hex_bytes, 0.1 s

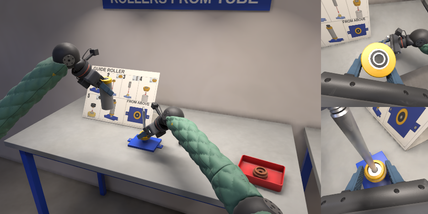R -79 578 957, -60 64 47, 62 0 78, 53. L -218 346 904, 49 77 42, 65 0 -76, 49. Base. Camera 633, 0 42 91, 100 1 0

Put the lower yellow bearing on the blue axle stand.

7F98017FE800800800588800800800800800800A4C800800800
